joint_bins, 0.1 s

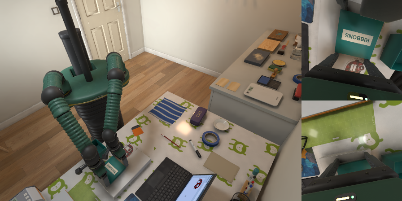R joints 5 68 13 72 -21 42 -93, 594 -177 52, 1 -3 -100, -94 -33 0, 94. L joints -15 73 22 64 -31 50 -27, 548 -40 52, -2 5 -100, -94 -33 0, 94. Torso joints 690. Base. Camera 1153 -112 1026, -66 34 -67, 51 86 -6

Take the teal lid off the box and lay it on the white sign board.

128 128 128 129 128 128 128 218 128 128 128 128 128 128 128 218 128 128 128 128
